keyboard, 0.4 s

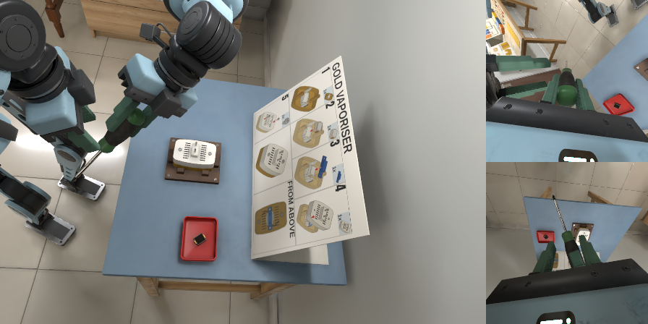R -162 459 280, 20 98 8, -30 -2 95, 46. L -116 476 306, -61 72 -33, 69 69 24, 29. Camera 758, 16 87 47, 98 -18 0

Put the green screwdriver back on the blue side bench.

R> r13 w4 k3 q7 l4 L> a5 f1 s2 q1 j1 x28
